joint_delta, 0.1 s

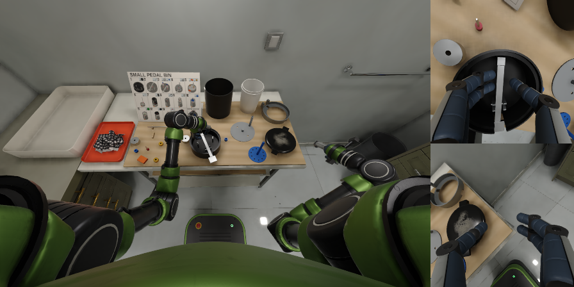R joints 58 2 131 61 -100 92, 424 -501 1002, 56 -26 -79, -63 -75 -20, 50, tips 0 -34 146, 12 33 147, -12 33 147. L joints -8 12 112 38 -87 127, 571 71 926, 21 -11 -97, 34 -92 18, 24, tips 0 21 145, 12 -20 146, -12 -20 146. Torso joints 591. Base. Head 0 58. Camera 102 -1 1583, 53 0 -85, 0 -100 0

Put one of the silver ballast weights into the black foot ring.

R500500500500500500501t500500499i500501500m500501500 L500518519500470523499t500500500i500500500m500500500
